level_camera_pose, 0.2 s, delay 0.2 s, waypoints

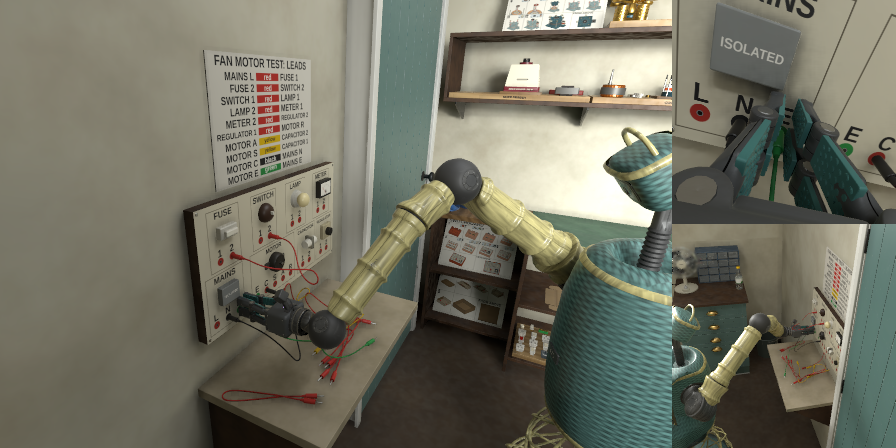R -213 539 868, -88 4 47, 47 -1 88, 11. Base. Camera 1500, 1 34 94, 100 -2 0
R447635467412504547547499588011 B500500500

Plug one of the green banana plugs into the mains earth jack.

R447635467412502547547500588024
